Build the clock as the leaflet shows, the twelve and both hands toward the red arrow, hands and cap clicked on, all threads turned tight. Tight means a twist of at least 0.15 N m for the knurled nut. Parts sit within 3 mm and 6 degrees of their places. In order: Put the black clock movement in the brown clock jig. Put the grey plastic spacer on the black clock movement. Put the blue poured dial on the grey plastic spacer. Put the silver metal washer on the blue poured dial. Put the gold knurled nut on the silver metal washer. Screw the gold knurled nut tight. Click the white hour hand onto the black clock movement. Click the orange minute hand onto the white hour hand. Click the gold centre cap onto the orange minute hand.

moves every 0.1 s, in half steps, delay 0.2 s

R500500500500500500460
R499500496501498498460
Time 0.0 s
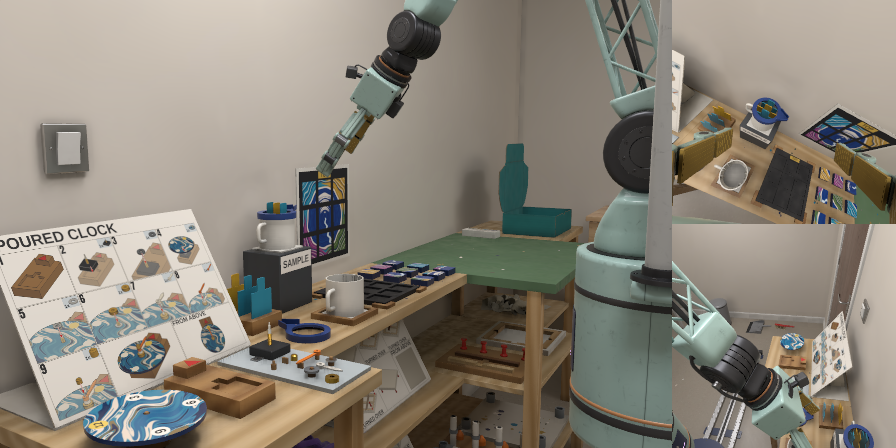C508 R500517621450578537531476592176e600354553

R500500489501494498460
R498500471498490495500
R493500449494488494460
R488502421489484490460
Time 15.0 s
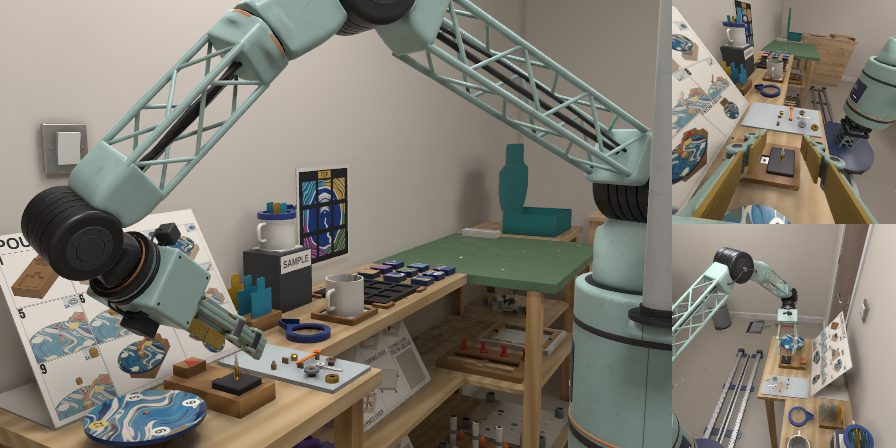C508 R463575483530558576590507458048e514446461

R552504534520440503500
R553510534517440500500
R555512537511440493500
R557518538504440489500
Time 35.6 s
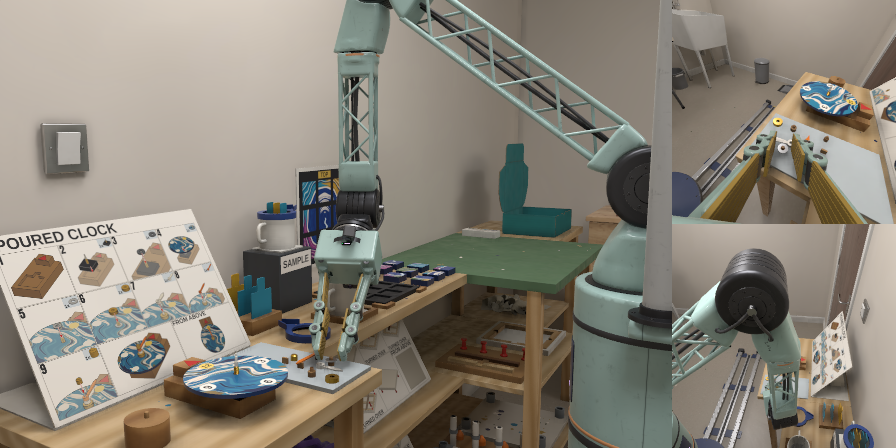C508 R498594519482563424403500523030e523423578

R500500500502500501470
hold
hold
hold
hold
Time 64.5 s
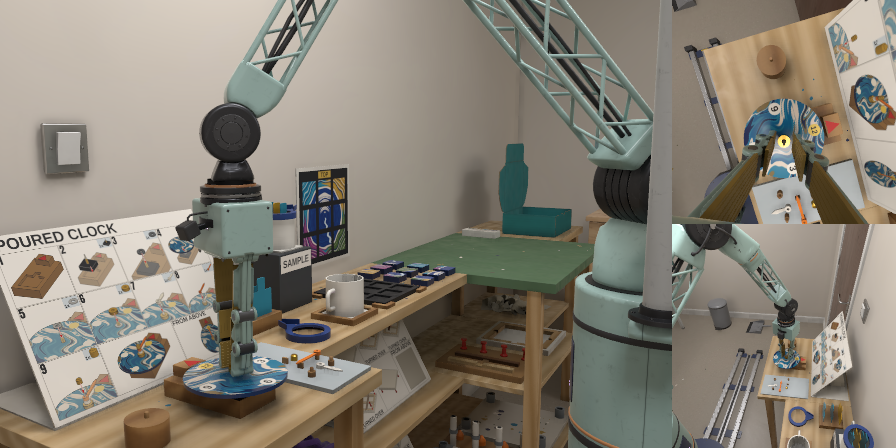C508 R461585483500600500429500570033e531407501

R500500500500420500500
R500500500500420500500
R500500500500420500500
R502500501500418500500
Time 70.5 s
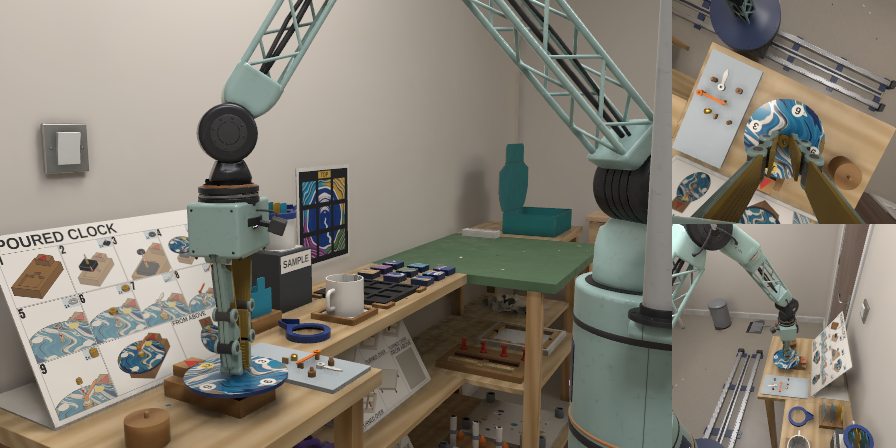C508 R461585483501600500451500413022e531407500

R500500500500580500500
R500500500500582500500
R500500500500580500500
R500500500499580502500
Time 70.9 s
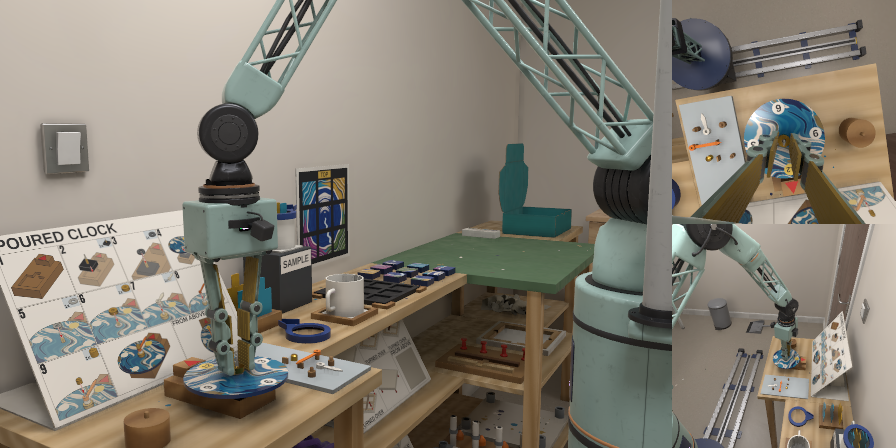C508 R461585483501600500414500450022e531407501

R500500500500580500500
R500500500500580500500
R498500499500580500500
R500500500500580500500
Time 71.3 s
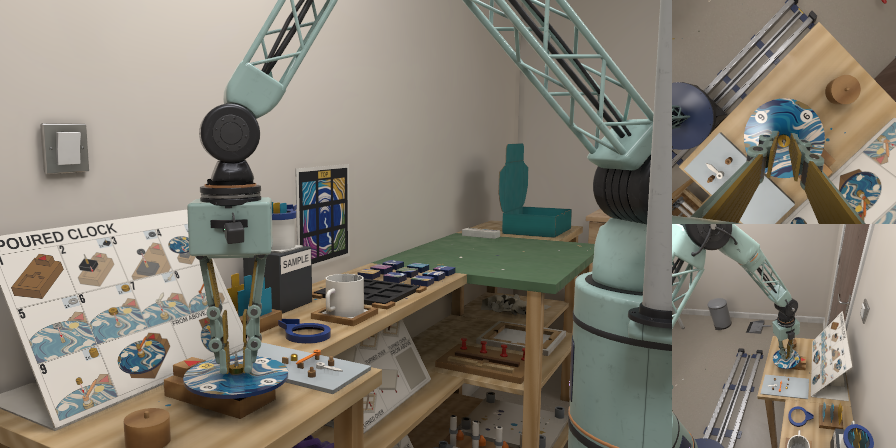C508 R461585483500600500401500516022e531407501

R500500500500580500500
R500500500500582500500
R500500500500580500500
R498500499500564500500
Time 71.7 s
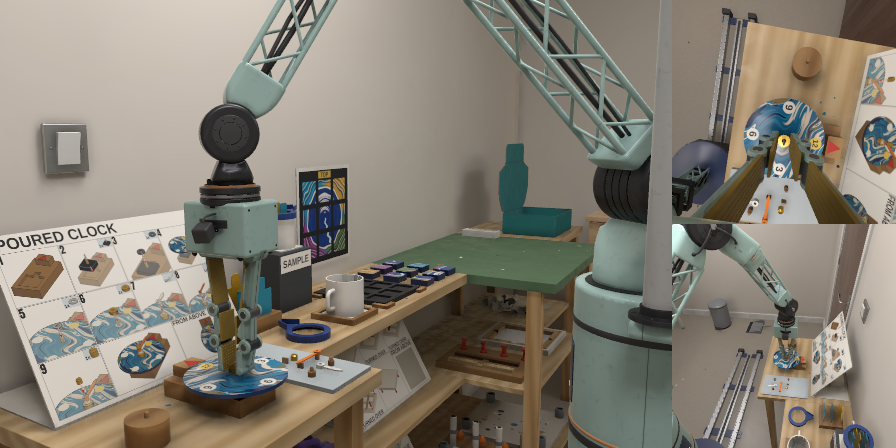C508 R461585483500600499428500570022e531407501

R500500500500534500500
hold
hold
R500500500500500500511
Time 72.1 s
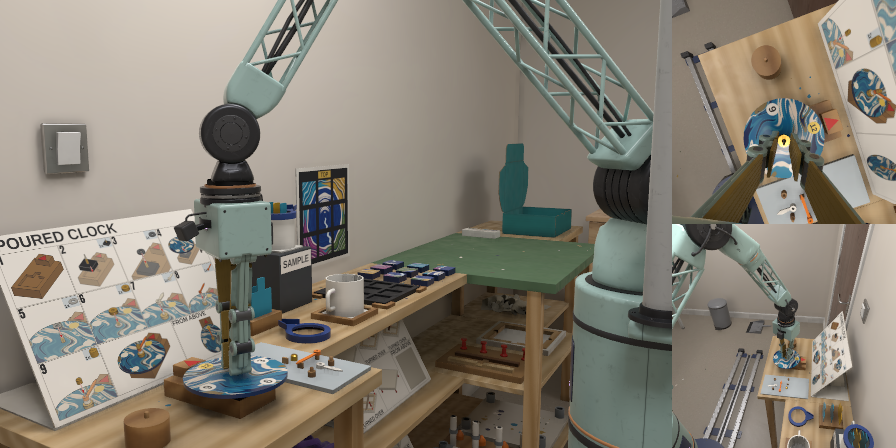C508 R461585483500600500452500588022e531407501

hold
hold
hold
hold
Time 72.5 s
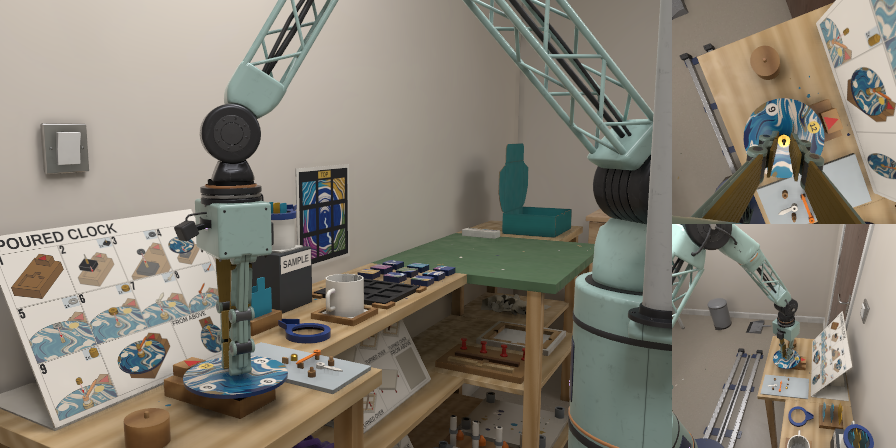C508 R461585483500600500453500588032e531407501

hold
R500500500500496500500
R500500500500468500500
R500500500500438500500
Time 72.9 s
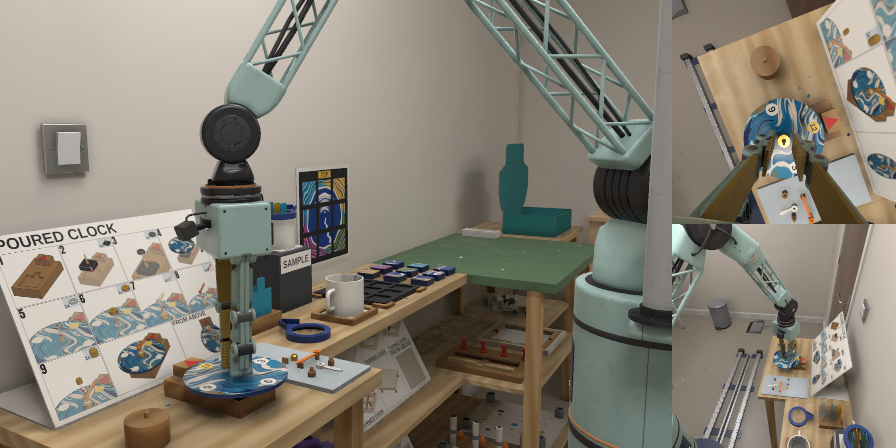C508 R461585483500600500449500586033e531407501

R500500500500422500500
R500500500500418500500
R500500500500420500500
R500500500500420500500
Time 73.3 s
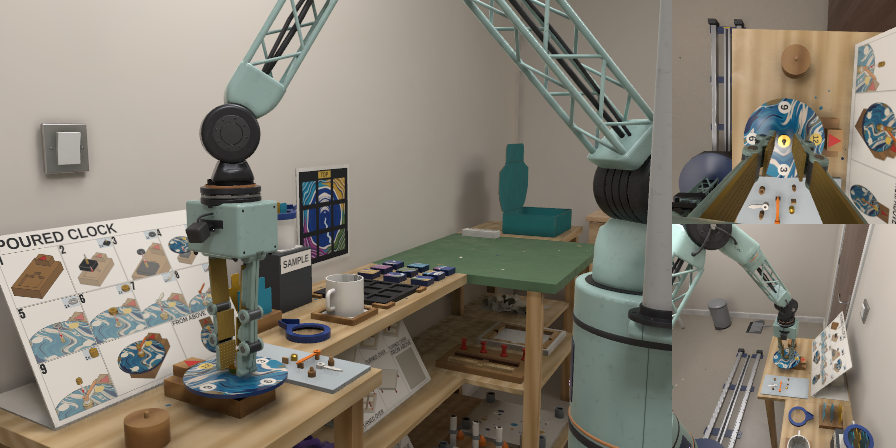C508 R461585483500600499414500551033e531407501

R500500500500420500500
R500500500500420500500
R500500500500420500500
R500500500500420500500
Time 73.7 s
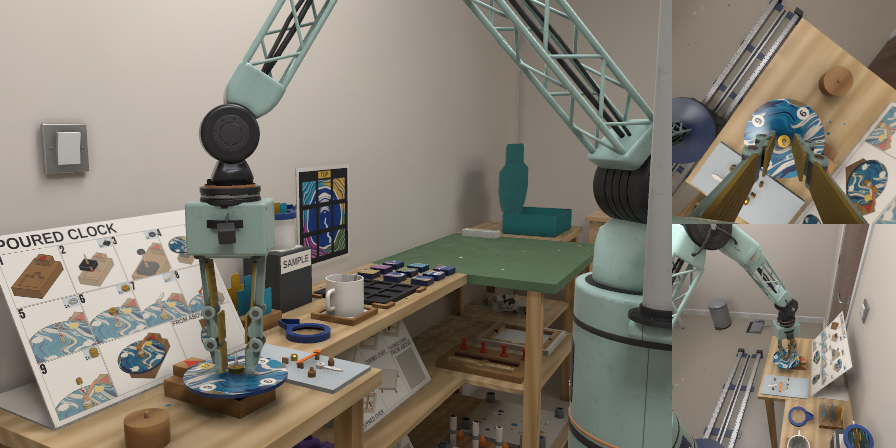C508 R461585483500600500401500485033e531407501

R500500500500420500500
R500500500500418500500
R500500500500418500500
R500500500500420500500
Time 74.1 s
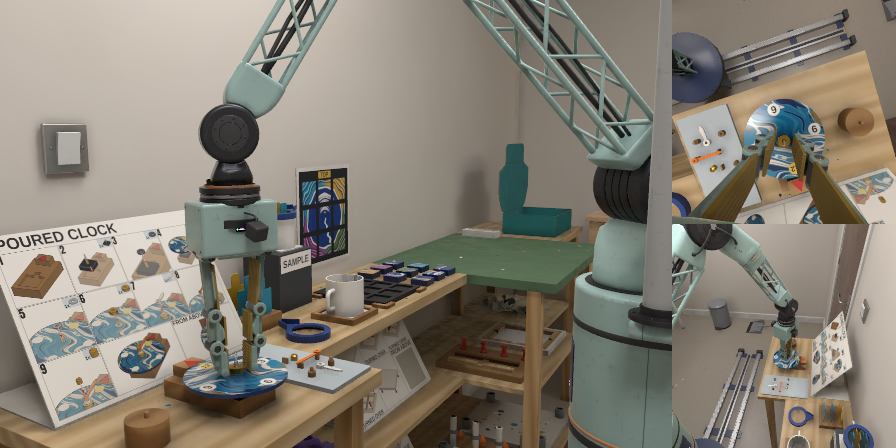C508 R461585483500600500428500430033e531407501

R500500500500420500500
R500500500500420500500
R500500500500420500500
R500500500500418500500
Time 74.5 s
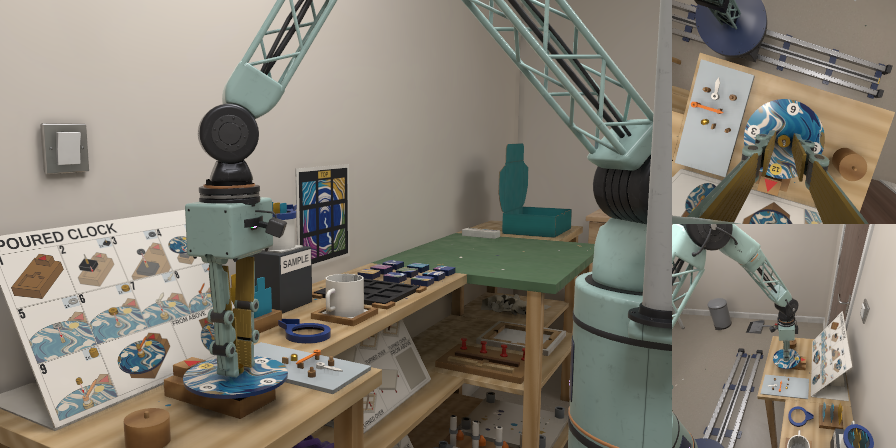C508 R461585483500600500481500402033e531407501

R500500500500416500500
R500500500500416500500
R500500500500418500500
R500500500500418500500
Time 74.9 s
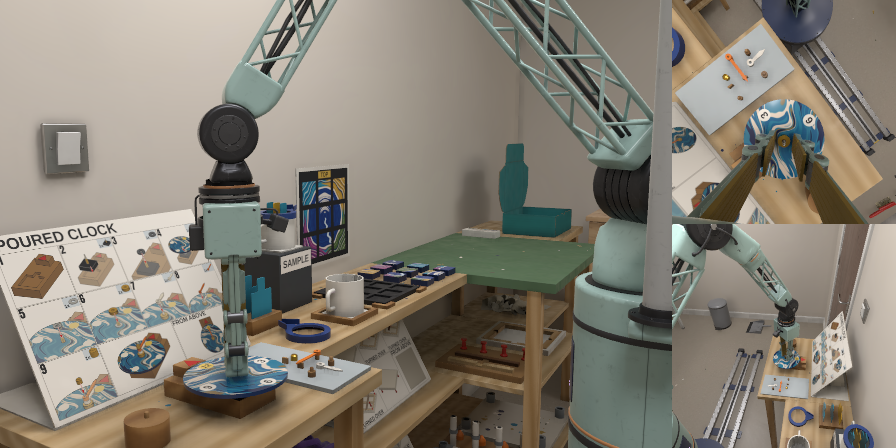C508 R461585483500600500543500410033e531407500

R500500500500418500500
R500500500500420500500
R500500500500420500500
R500500500500420500500
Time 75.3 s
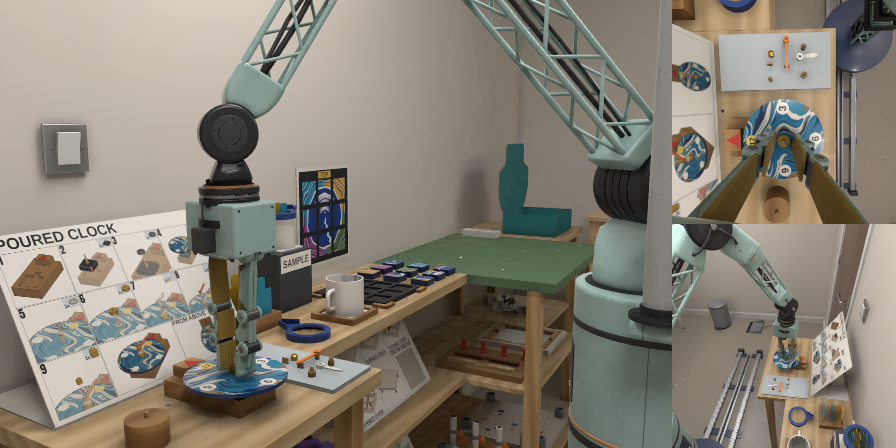C508 R461585483500600500587500451033e531407500

R500500500500420500500
R500500500500420500500
R500500500500420500500
R500500500500420500500
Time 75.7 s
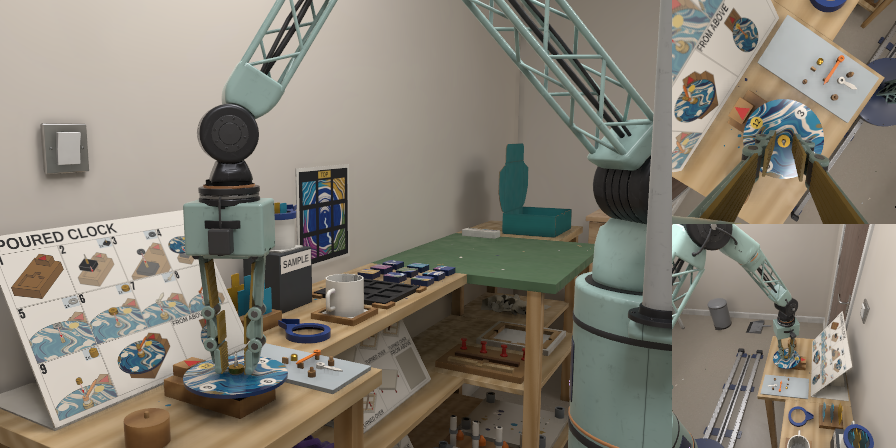C508 R461585483500600500600500510033e531407500

R500500500500420500500
R500500500500420500500
R500500500499420502500
R500500500499420502500
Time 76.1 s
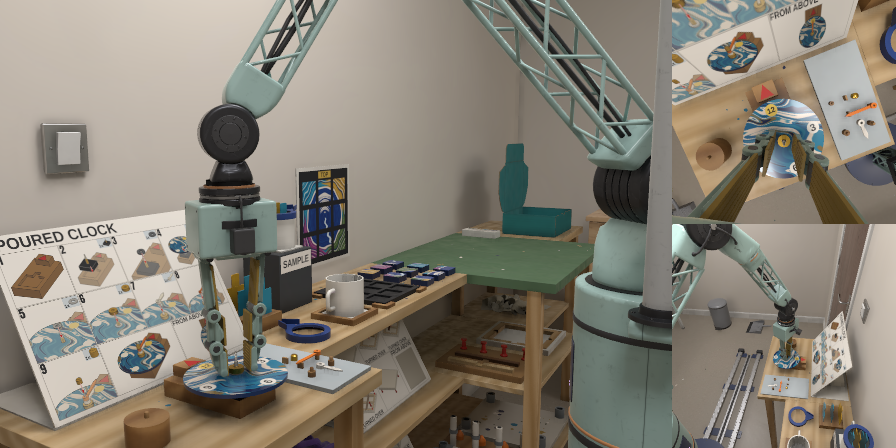C508 R461585483500600501581500559033e531407500

R500498500500424500467
R500500500500454500500
R500500500500484500500
hold
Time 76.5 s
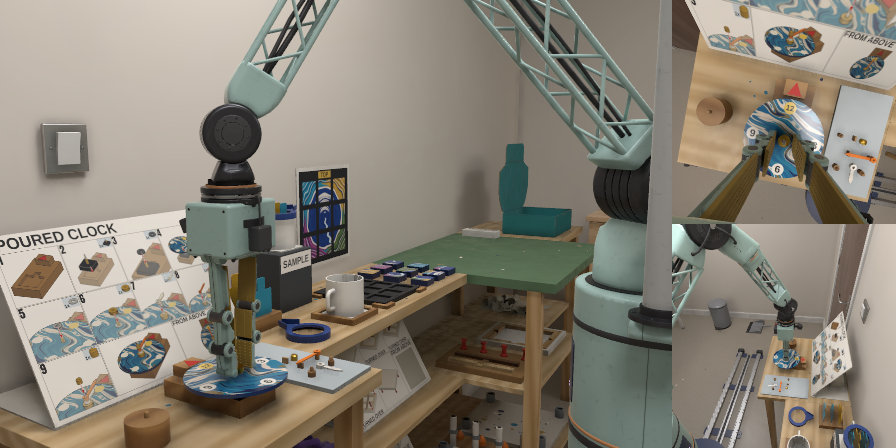C508 R461585482499600500542500591023e531407500

R498500499500506500500
R500500500500536500500
R500500500500566500500
R500500500500578500500
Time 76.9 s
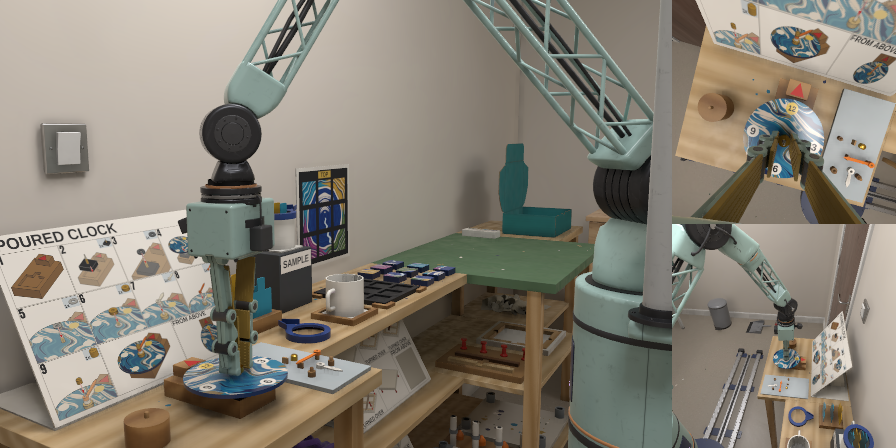C508 R461585483499600500557500582022e531407500

R500500500500580500500
R500500500500580500500
R500500500500580500500
R500500500500580500500
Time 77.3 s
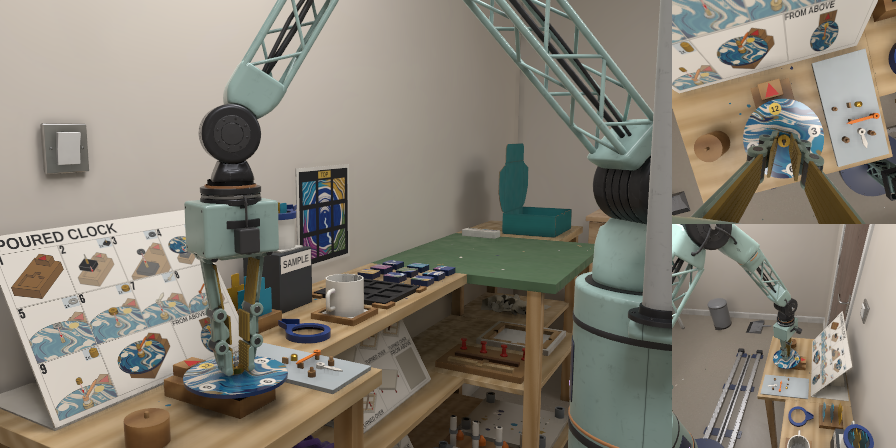C508 R461585483500600501591500542022e531407500

R500500500500580500500
R500500500500580500500
R500500500500580500500
R500500500500582500500
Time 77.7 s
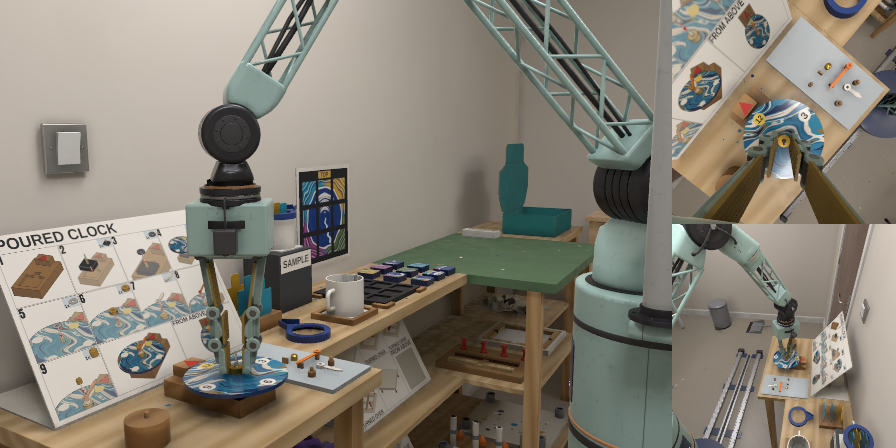C508 R461585483500600501597500476022e531407500

R500500500500580500500
R500500500500580500500
R500500500500582500500
R500500500500582500500
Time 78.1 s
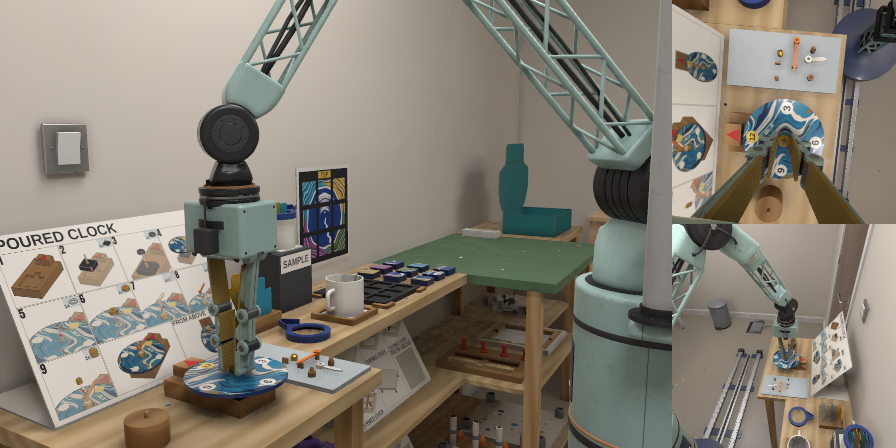C508 R461585483500600501565500424022e531407500

R500500500500582500500
R500500500500584500500
R500500500500584500500
R500500500500582500500
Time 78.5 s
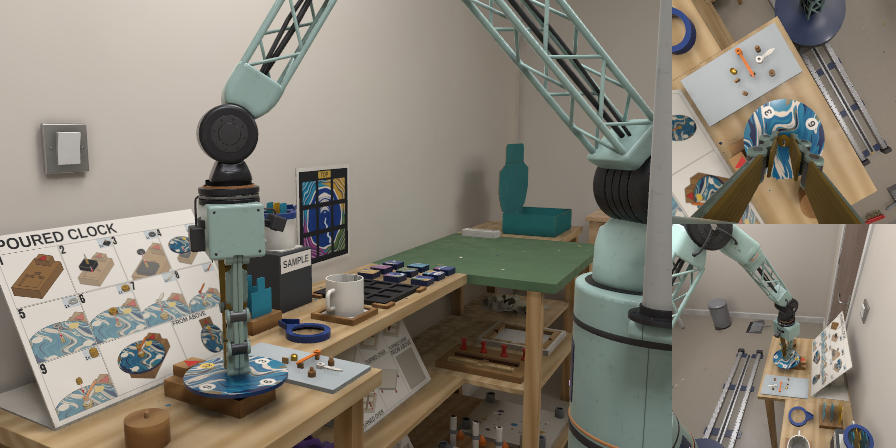C508 R461585483501600500516500401022e531407500

R500500500500582500500
R500500500500582500500
R500500500500580500500
R500500500500580500500
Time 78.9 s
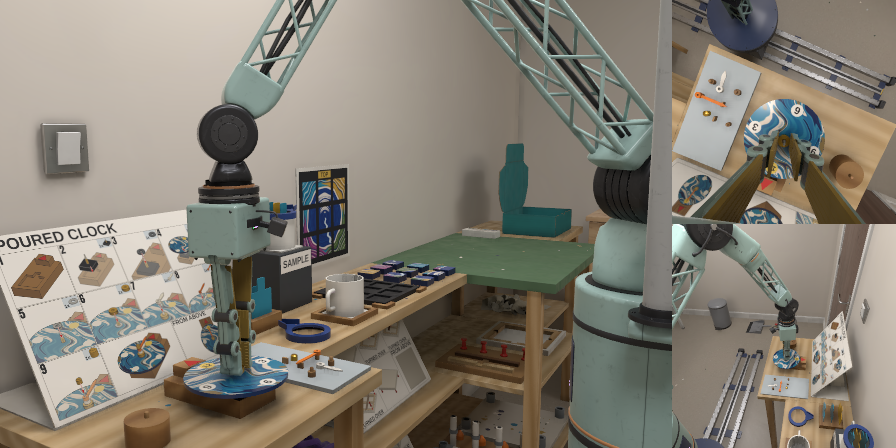C508 R461585483501600500455500411022e531407501

R501500498500580500500
R501500498500580500500
R500500500500580500500
R500500500500580500500
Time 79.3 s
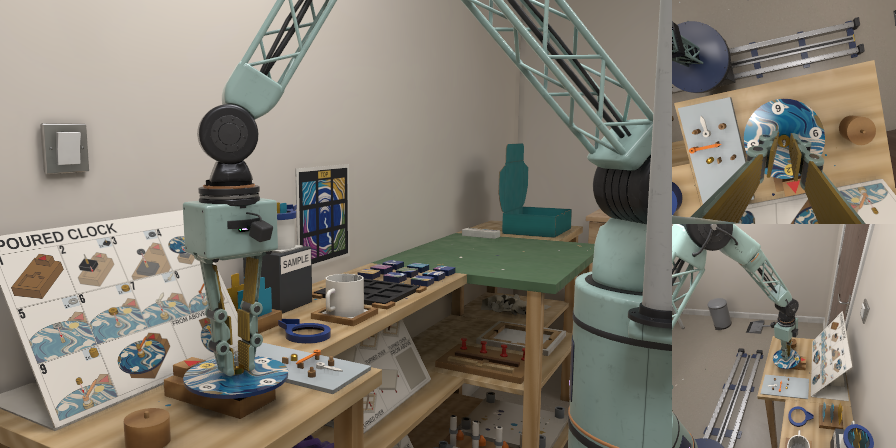C508 R461585483500600500412500452022e531407501

R500500500500582500500
R500500500500582500500
R500500500500580500500
R498500499500580500500
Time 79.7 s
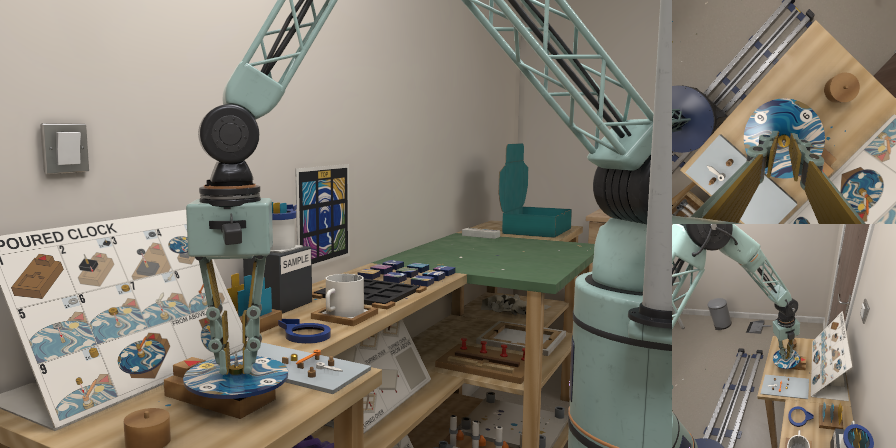C508 R461585483500600500402500519022e531407501

R498500499500580500500
R500500500500580500500
R500500500499580502500
R500500500499572502500
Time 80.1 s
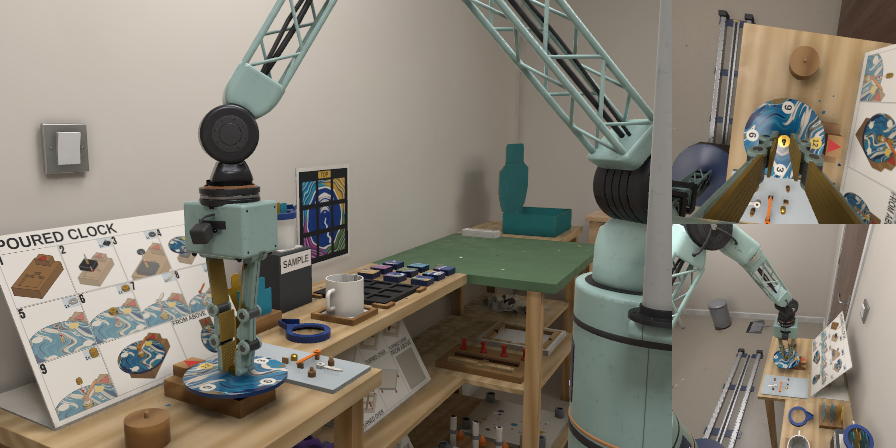C508 R461585483500600500425500566022e531407501

R500500500500544500500
hold
hold
R498500499500500500511
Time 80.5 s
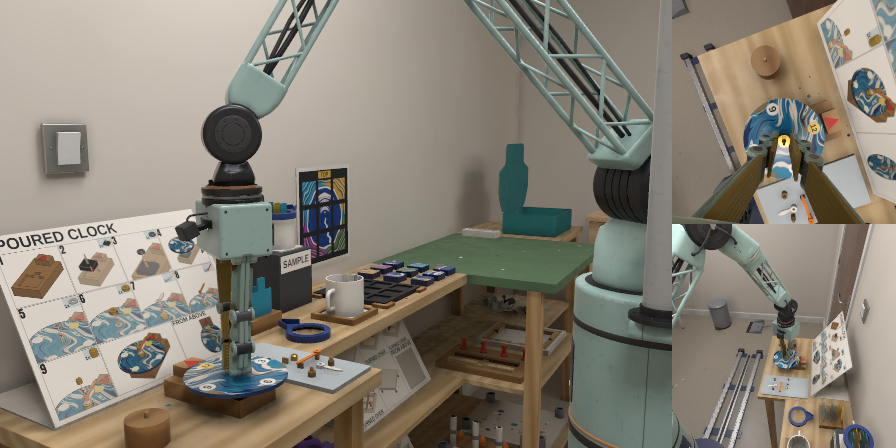C508 R461586483499600500452500588022e531407501

hold
hold
hold
R502500501500498500500
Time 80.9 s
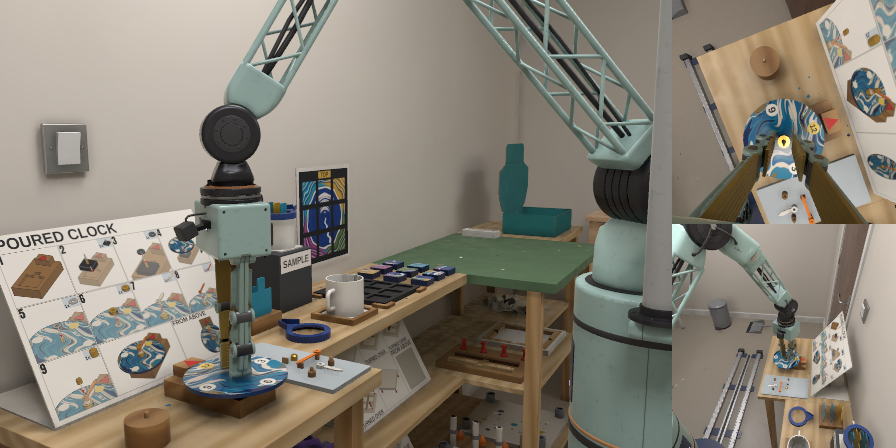C508 R461586483499600500453500588033e531407501

R502500501500478500500
R500500500500446500500
R498500499500426500500
R500500500500420500500
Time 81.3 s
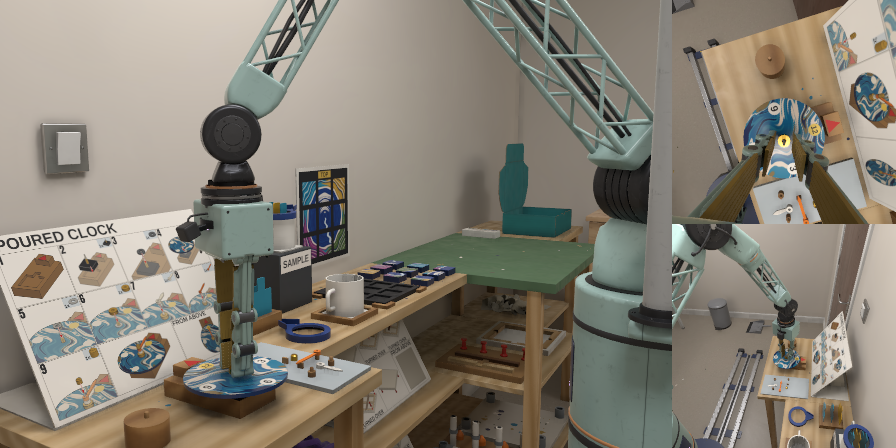C508 R461586483499600500431500572033e531407501

R500500500500418500500
R500500500500418500500
R500500500500420500500
R500500500500420500500
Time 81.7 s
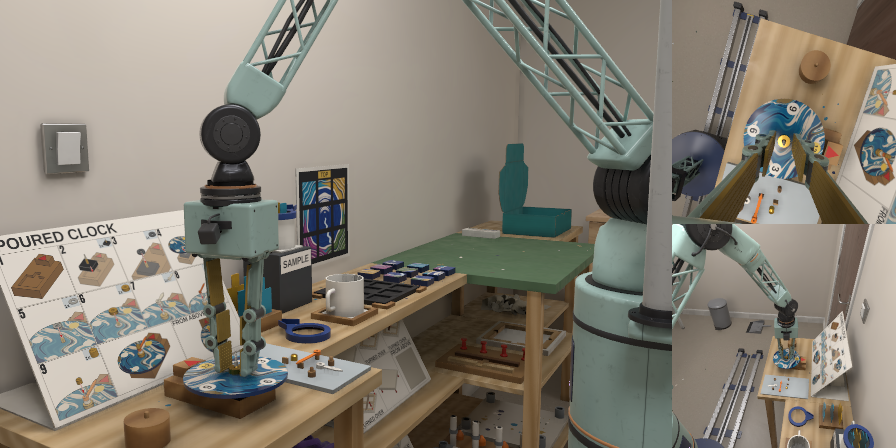C508 R461586483500600499402500519033e531407501

R500500500500420500500
R500500500500420500500
R502500501500420500500
R502500501500420500500
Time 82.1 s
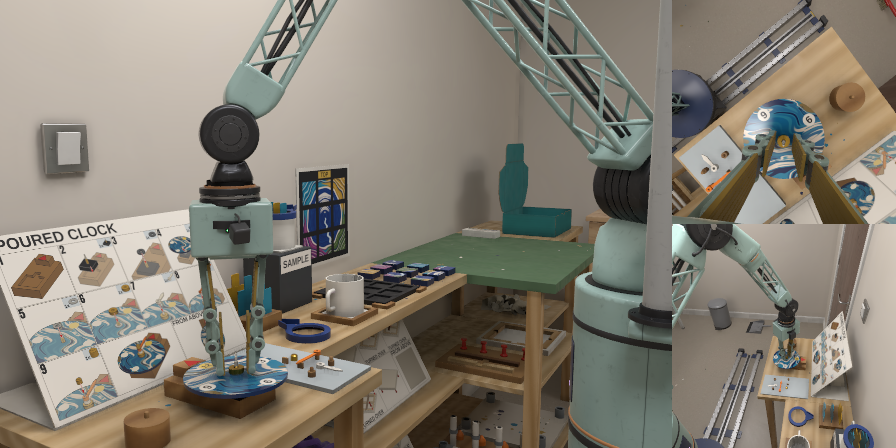C508 R461586483500600499406500467033e531407501

R500500500500420500500
R500500500500420500500
R500500500500420500500
R500500500500418500500
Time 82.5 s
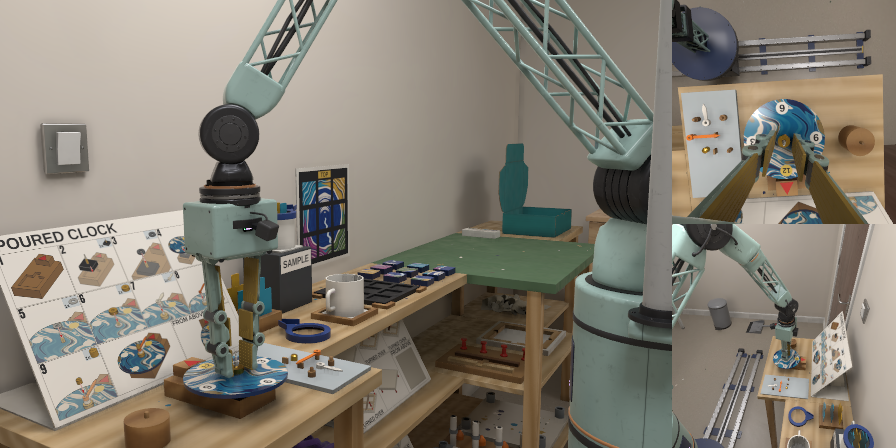C508 R461586483500600499448500415033e531407501

R500500500500418500500
R500500500500418500500
R500500500500418500500
R500500500500416500500
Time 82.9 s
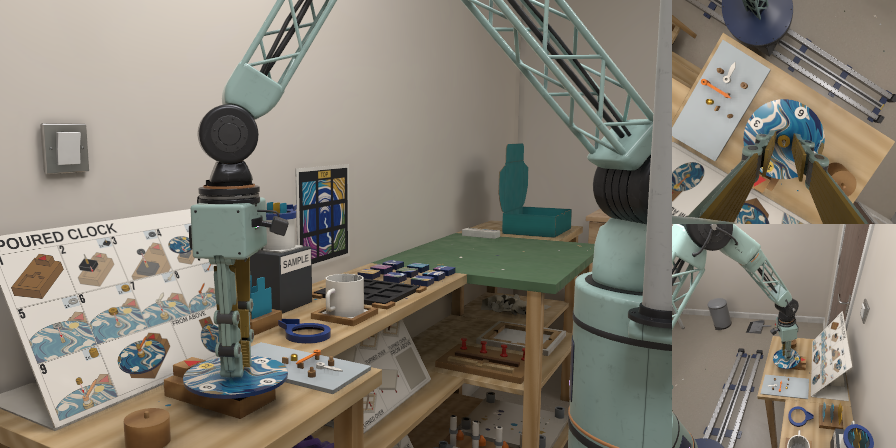C508 R461585483501600500508500400033e531407501

R500500500500416500500
R500500500500418500500
R500500500500420500500
R500500500500420500500
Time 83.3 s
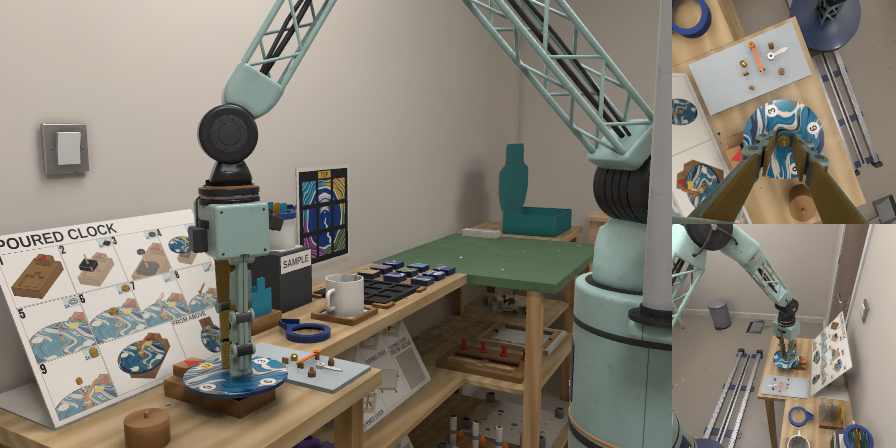C508 R461586483501600500565500424033e531408500

R500500500500420500500
R500500500500418500500
R500500500500420500500
R500500500499420502500
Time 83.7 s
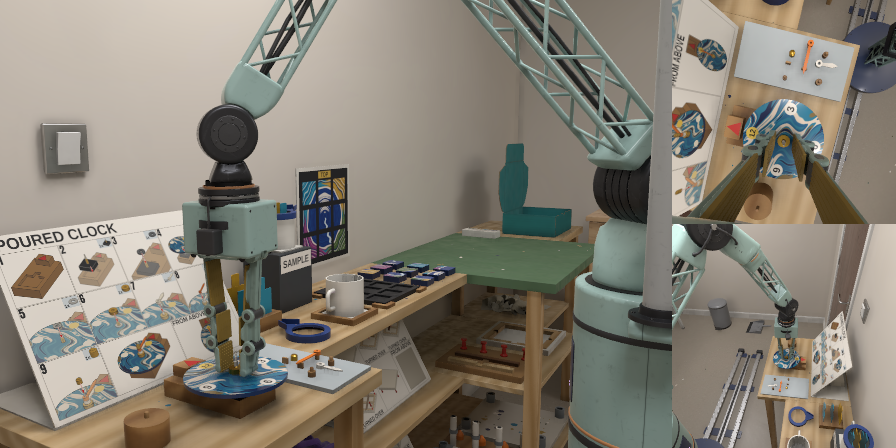C508 R461586483501600500597499475033e531408500

R500500500499420502500
R500500500500420500500
R500500500500420500500
R500500500500420500500
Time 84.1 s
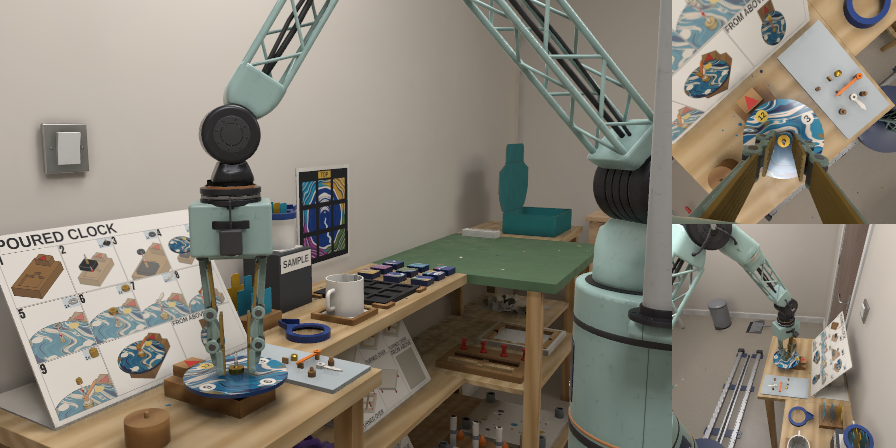C508 R461586483500600500594500535033e531407500

R500500500500420500500
R500500500500420500500
R500500500500420500467
R500500500500444500500
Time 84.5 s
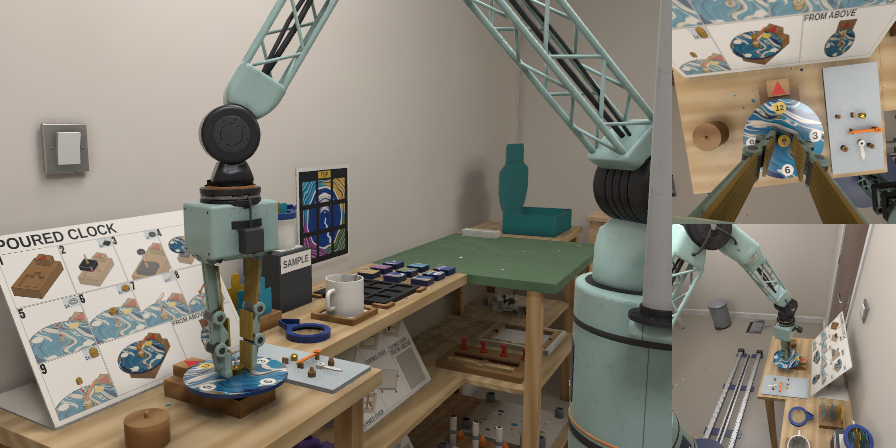C508 R461586483500600500563500578033e531407500

R500500500500478500500
R500500500
hold
R500500500500524500500
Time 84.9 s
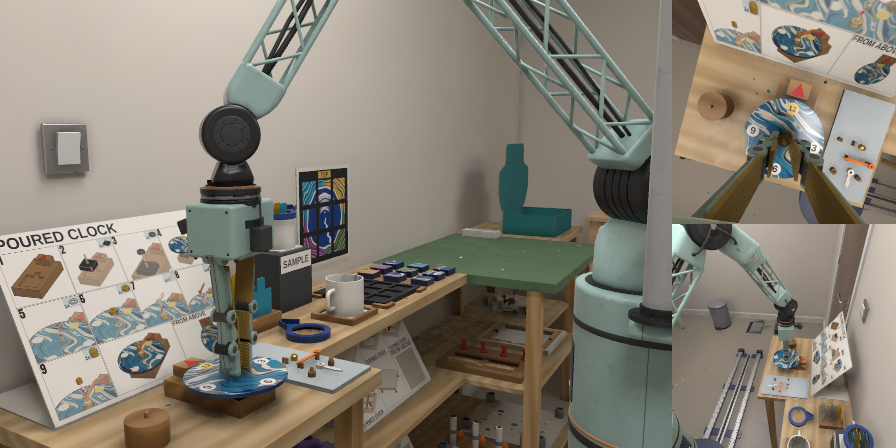C508 R461586483500600500541500591021e531407500

R500500500500558500500
R500500500500576500500
R500500500500580500500
R500500500500580500500
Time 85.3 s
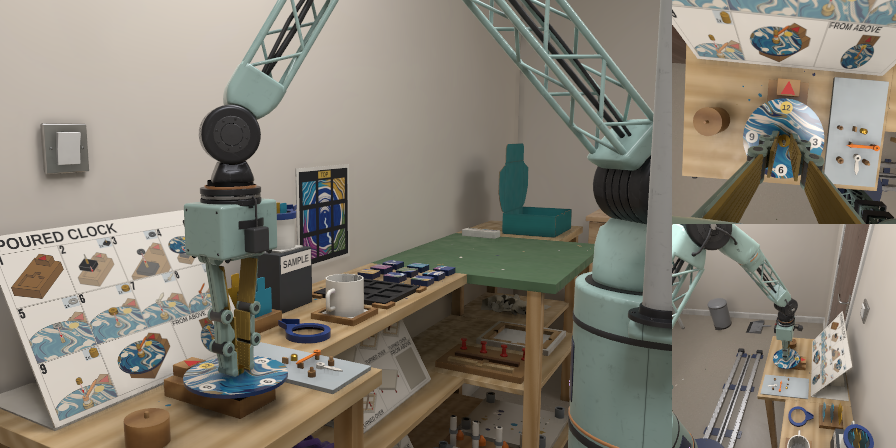C508 R461586483500600500576500566021e531407500

R500500500500580500500
R500500500500580500500
R500500500500580500500
R500500500500580500500
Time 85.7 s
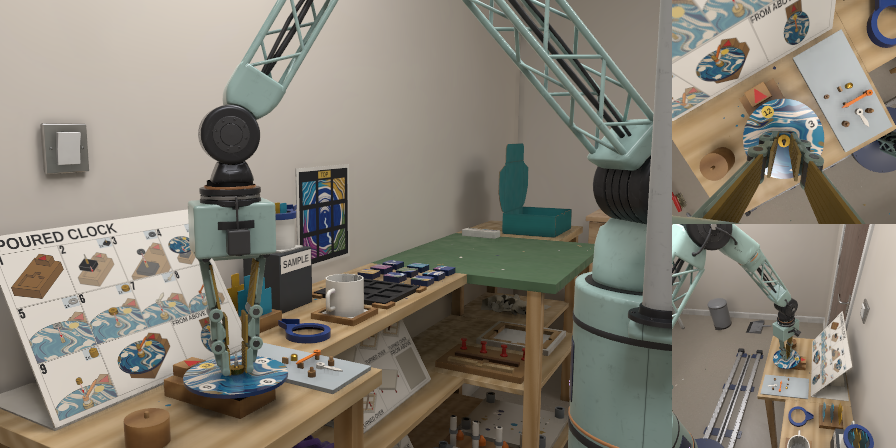C508 R461586483500600500599500511021e531407500

R500500500500582500500
R500500500500582500500
R500500500500580500500
R500500500500580500500
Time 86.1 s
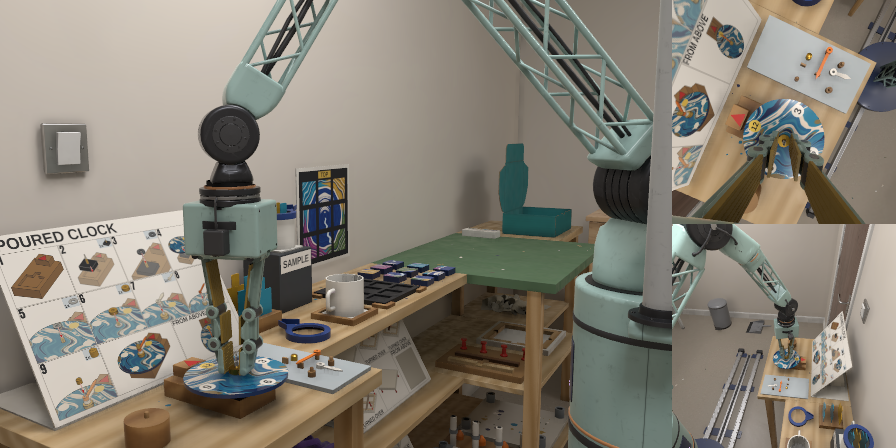C508 R461586483500600500587500451021e531407500

R500500500500580500500
R500500500500582500500
R500500500500584500500
R500500500500584500500
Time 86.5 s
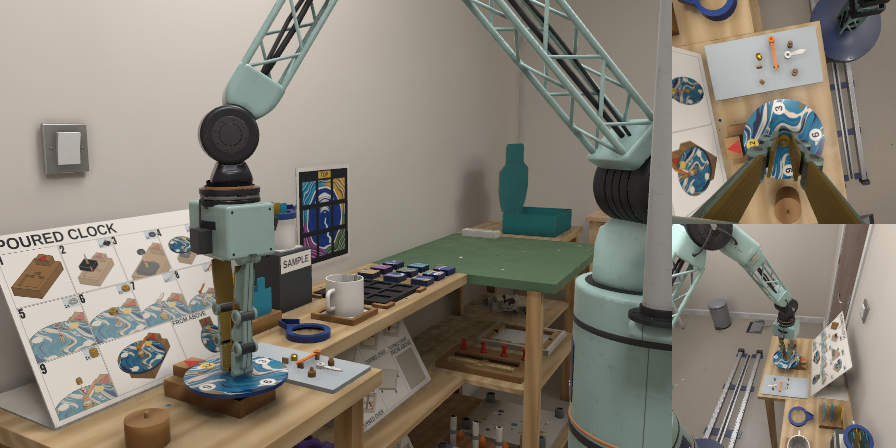C508 R461586483500600500550500413021e531407500

R500500500500584500500
R500500500500582500500
R500500500500582500500
R500500500500582500500
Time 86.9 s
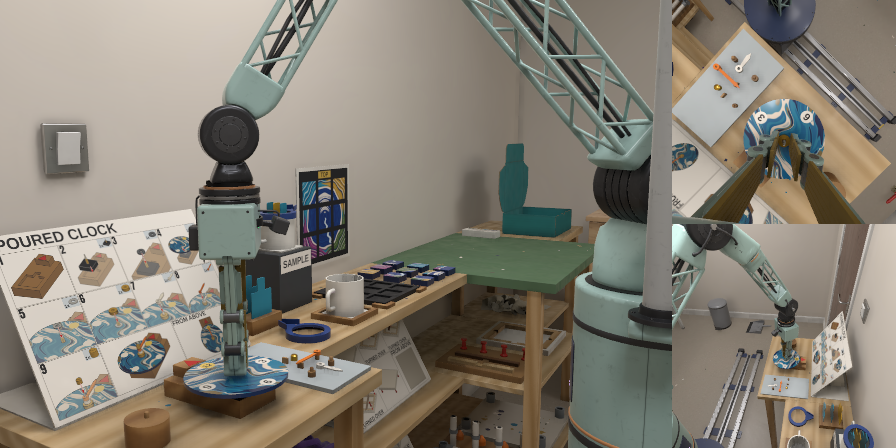C508 R461586483500600500489500401021e531407500

R500500500500580500500
R500500500498580499500
R501500498498580499500
R501500498500580500500
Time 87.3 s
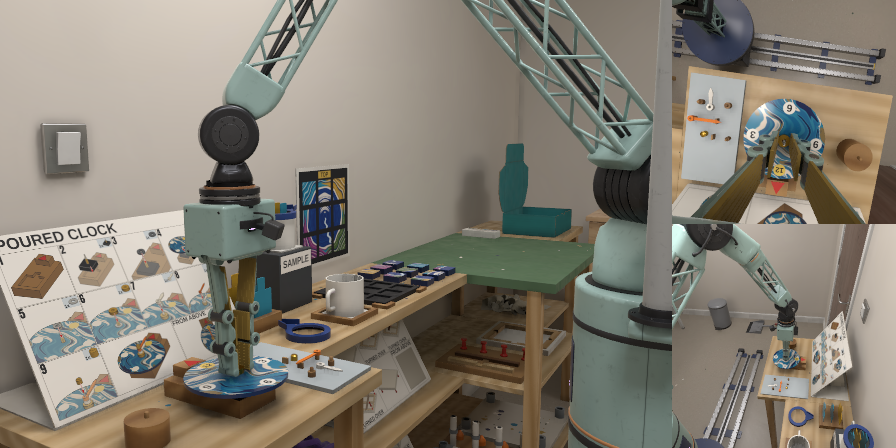C508 R461586483500600500434500425021e531407501

R501500498500580500500
R500500500500580500500
R498500499500580500500
R498500499500582500500
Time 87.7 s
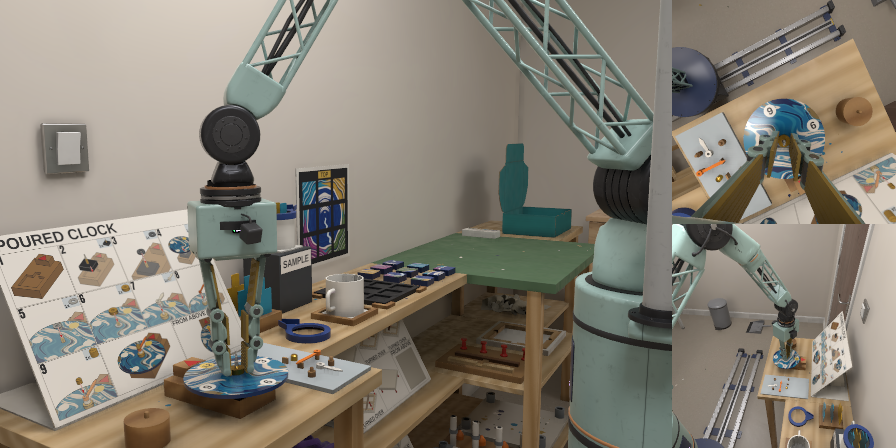C508 R461586483500600499403500476021e531407501

R499500497500582500500
R500500500500582500500
R500500500500582500500
R500500500499580502500
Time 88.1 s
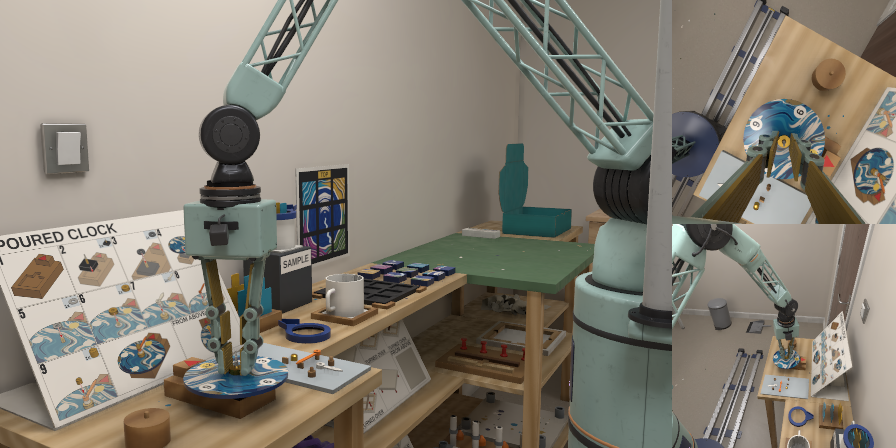C508 R461586482500600500407500537022e531407500

R500500500499580502500
R500500500500580500500
R500500500499554497500
R500500500501522498500
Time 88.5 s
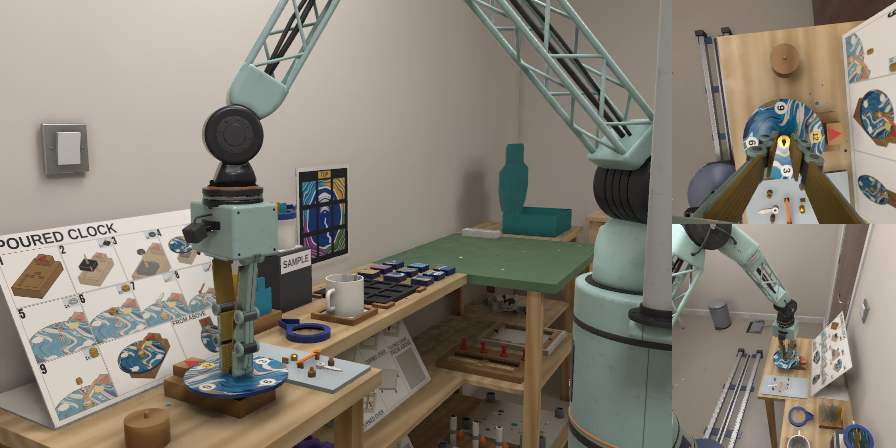C508 R461586483499600500449500586022e531407500

R500500500500504500500
hold
hold
R500500500500500500513
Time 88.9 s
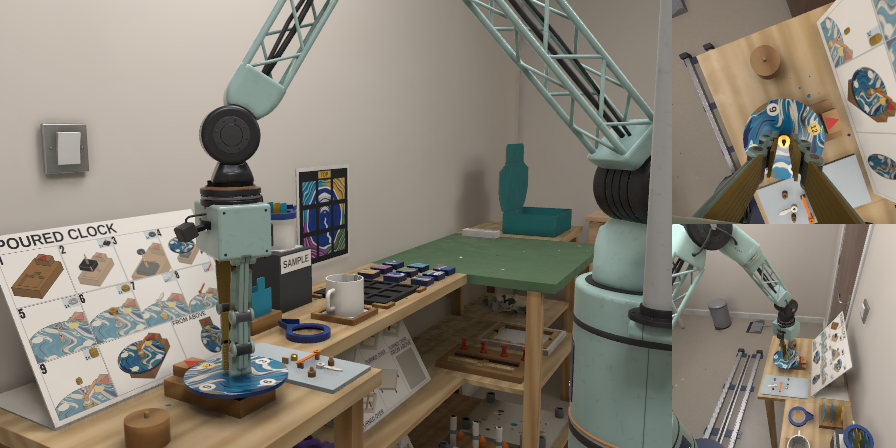C508 R461586483500600500452500588021e531407500

hold
hold
hold
hold
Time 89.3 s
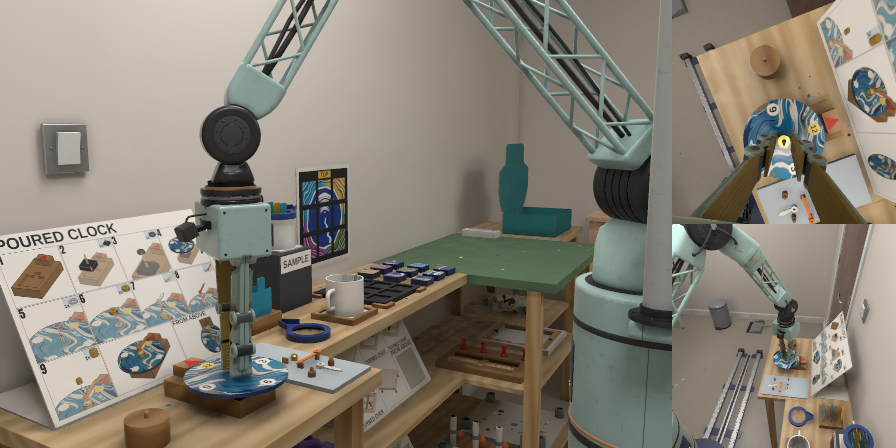C508 R461586483500600500452500588035e531407500

hold
R500500500500466500496
R500500500500432500500
R500500500500420500500
R500500500500420500500
